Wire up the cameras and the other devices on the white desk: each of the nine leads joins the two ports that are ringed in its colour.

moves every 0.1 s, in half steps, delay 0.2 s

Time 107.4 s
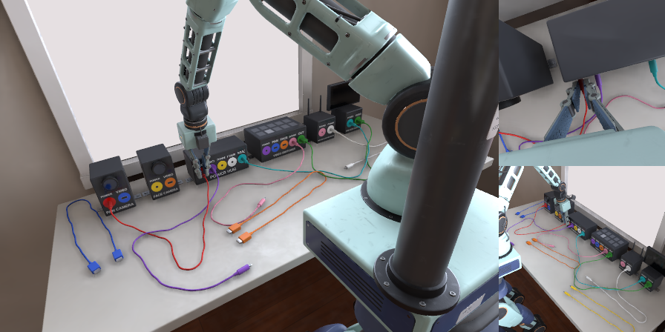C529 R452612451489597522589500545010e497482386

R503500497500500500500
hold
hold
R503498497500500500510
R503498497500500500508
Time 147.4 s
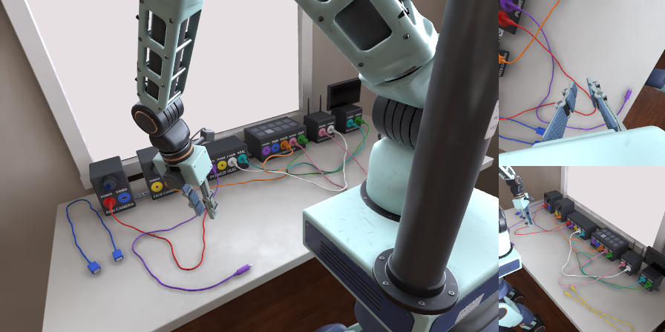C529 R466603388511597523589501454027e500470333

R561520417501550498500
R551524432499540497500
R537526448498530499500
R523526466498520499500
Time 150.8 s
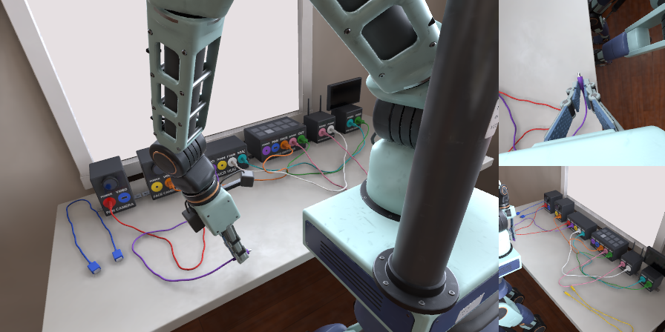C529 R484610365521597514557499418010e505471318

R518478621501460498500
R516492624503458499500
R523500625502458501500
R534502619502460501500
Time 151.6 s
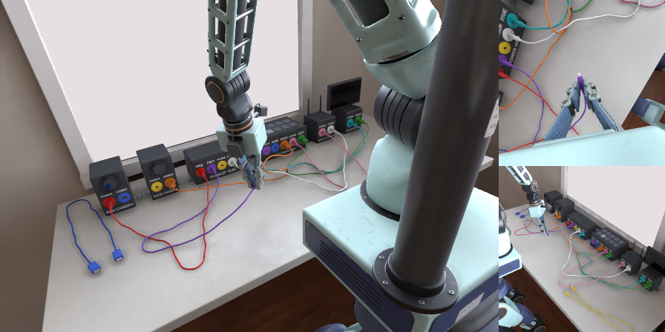C529 R496599414510597523593499464010e511460352

R548502592500456500500e535500580
R527502609501454498500e530508589
R512502618501452498500e527516594
R505504622500452500500e534522597
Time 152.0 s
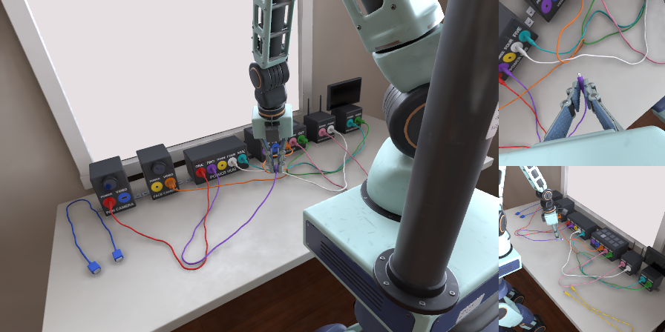C529 R510599431502597525600500494010e521457369

R503506621502452501500e543528597
R501518609502458501500e541534593
R497534588501468503500e527542585
R491546561501480503500e510544567
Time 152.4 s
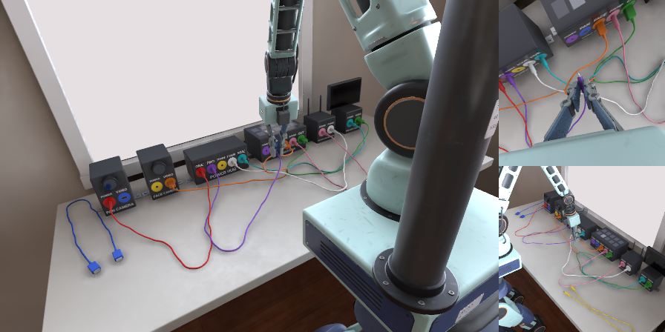C529 R512600458493597524595499530010e528462391

R490550535e498540549
R490536519e492528529
R492514514e493516512
R494502508e496506505
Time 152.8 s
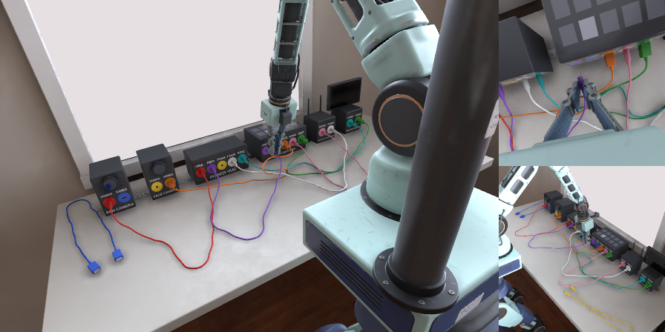C529 R511610473488597522590501545010e531471406

R497502503e498502504
Re499502502
hold
R500498500
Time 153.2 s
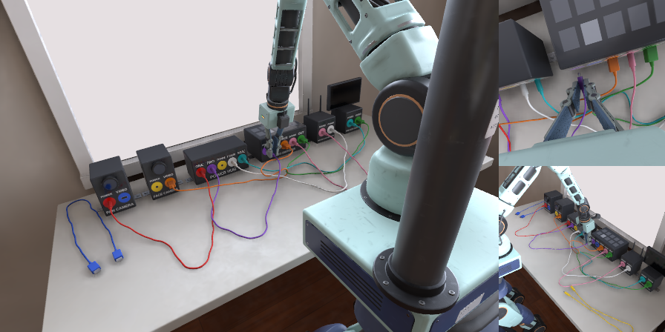C529 R510611475488597523590500544010e530473408

hold
hold
R498500504
R498502506
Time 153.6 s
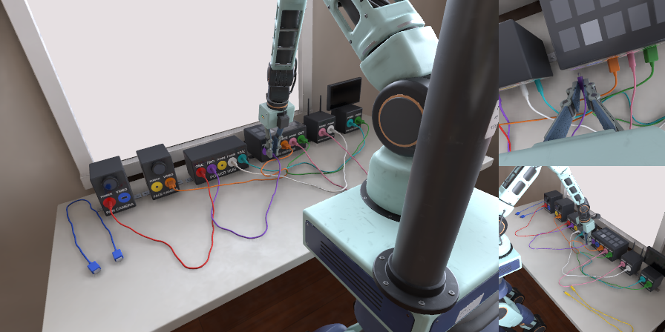C529 R510611475488597523590500544010e530473408

R495502507
R495500507
R496498509
R494498513503500499500
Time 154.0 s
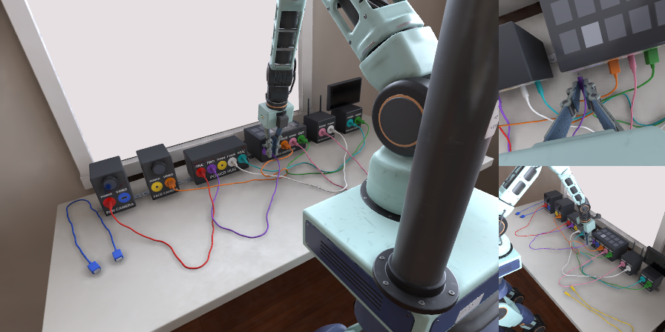C529 R509612476488597523590500544010e530474408

R494498515
R491498516504500502500
R489498521
R487496525
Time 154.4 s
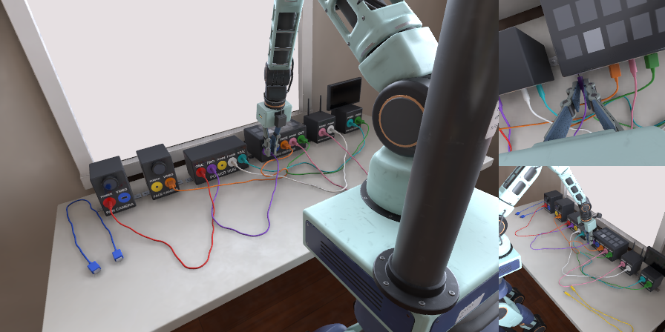C529 R508611478489597523590500545010e528475409

R488496523
R490496519506500502500
R494498513506500502500
R498498506502500501500
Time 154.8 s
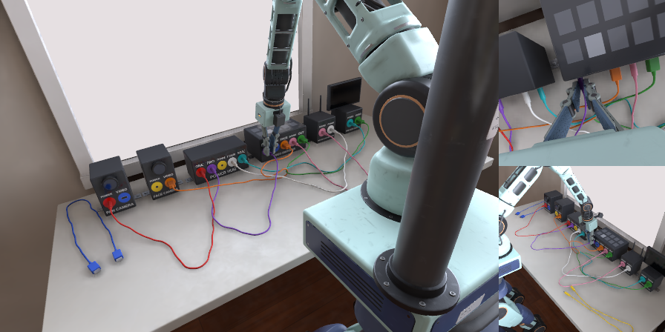C529 R507612479489597522589500545010e528476410

R500500500
R502500496
hold
hold
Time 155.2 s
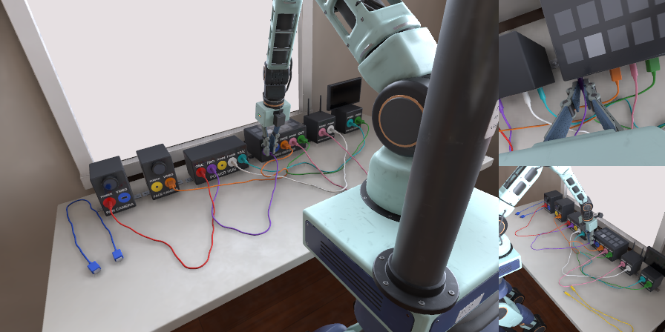C529 R507612479489597522589500545010e528476410

R502500496500500500510
R502500496500500500509
hold
hold
